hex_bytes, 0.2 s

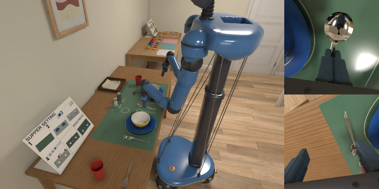R 232 818 1609, -19 97 16, -45 6 -89, 92. L 16 898 1142, -1 100 0, 22 0 97, 6. Base. Camera 1719, 0 56 83, 100 1 0

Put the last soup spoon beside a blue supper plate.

8008008008008008000567A87F38D28077E882CFFB800800800
